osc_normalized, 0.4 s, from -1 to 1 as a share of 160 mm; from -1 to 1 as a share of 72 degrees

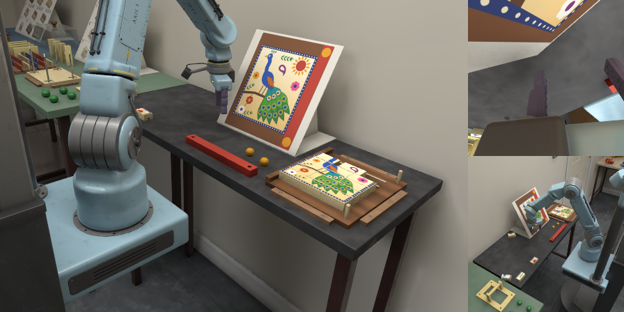R 479 139 73, 2 -3 -100, -49 -87 2, 64. Base. Camera -249 -681 443, 63 64 -45, 73 -68 4

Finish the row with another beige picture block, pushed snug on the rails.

[0.317, 0.586, -0.002, -0.037, -0.064, -0.102, -0.78, 0.000, 0.000, 0.000]
